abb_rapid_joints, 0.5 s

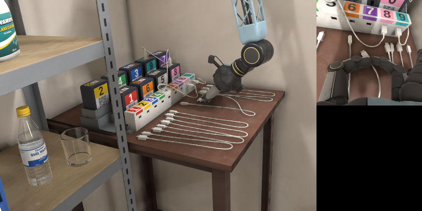R joints 37 83 -4 112 -22 -62 77, 581 -328 17, 71 -18 -68, -12 -98 13, 0, tips 0 -7 151, 30 126 155, 0 10 161, -30 126 155. Torso joints 820. Base. Camera 191 822 484, 43 -82 -37, -90 -43 -9
MoveAbsJ [36.6,82.8,-3.7,111.8,-22.0,-62.4,77.2], vmax, fine, tool0;
g_MoveTo 0.0;
Set_thumb [0.0,-6.9,150.7];
Set_index [30.3,125.7,155.4];
Set_middle [0.0,9.9,160.9];
Set_ring [-30.3,126.3,155.3];
Set_torso [820.4];
Set_base [0.0,0.0,0.0];

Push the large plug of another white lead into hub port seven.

g_MoveTo 22.9;
Set_thumb [0.0,-24.0,158.3];
Set_index [30.3,124.7,156.4];
Set_middle [0.0,21.8,159.3];
Set_ring [-30.3,124.3,157.3];
Set_base [0.1,0.0,0.0];
